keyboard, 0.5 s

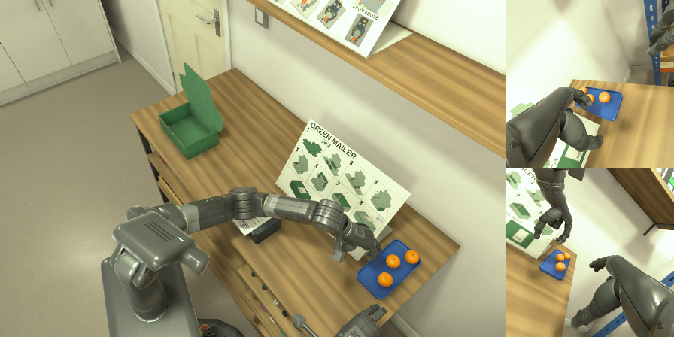R 283 964 259, 41 87 28, 72 -50 49, 96, tips 15 -12 123, 24 106 124, 6 106 126, -10 40 66, -21 39 60. L 309 976 459, 6 100 -1, -100 6 5, 62, tips 15 -9 124, 24 -86 125, 6 -86 125, -10 -40 66, -21 -40 59. Base. Camera 1932, 0 78 63, 100 0 0

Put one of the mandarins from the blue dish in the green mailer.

R> s1 x1 L> d93 f26 s34 q8 j2 z2
